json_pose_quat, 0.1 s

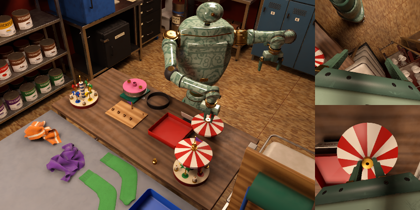R 551 -54 136, 0 0 -100, 53 85 0, 31. L 327 357 342, 0 0 -100, 0 100 0, 110. Base. Camera 1800 -468 1352, -76 6 -65, 8 100 1
{"right": {"position": [0.551, -0.054, 0.136], "rotation": [0.002, -0.274, -0.962, 0.000], "gripper": 0.031}, "left": {"position": [0.327, 0.357, 0.342], "rotation": [0.001, 0.000, -1.000, 0.000], "gripper": 0.110}, "base": [0.000, 0.000, 0.000]}

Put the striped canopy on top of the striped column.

{"right": {"position": [0.551, -0.054, 0.137], "rotation": [0.001, -0.274, -0.962, -0.001], "gripper": 0.000}, "base": [-0.033, -0.033, -0.018]}
